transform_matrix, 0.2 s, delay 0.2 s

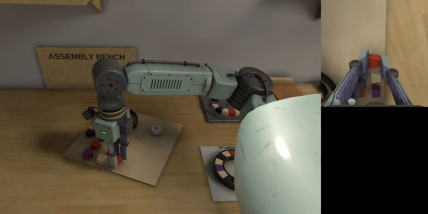R 519 347 47, 0 0 -100, -91 41 0, 21. Base. Camera 44 261 543, 82 -5 -57, -4 -100 3
matrix: -0.414 -0.910 -0.001 0.519 -0.910 0.414 -0.001 0.347 0.001 0.000 -1.000 0.047; gripper: 0.021
base: 0.000 0.000 0.000

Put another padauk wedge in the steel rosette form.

matrix: -0.844 -0.537 0.000 0.554 -0.537 0.844 0.001 0.310 -0.001 0.000 -1.000 0.070; gripper: 0.017
